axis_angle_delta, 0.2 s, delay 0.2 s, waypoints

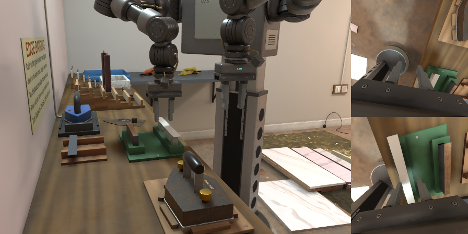R 425 -29 96, 0 0 -100, 81 -58 0, 38. L 396 210 171, 0 0 -100, 81 -58 0, 38. Camera 1179 590 367, -77 -58 -26, -60 80 1

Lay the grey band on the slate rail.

right position: 3.8 -2.6 0.2; rotation: 0.87 0.48 -0.05 0.4
left position: 0.0 0.0 -0.1; rotation: -0.87 -0.45 0.21 0.3
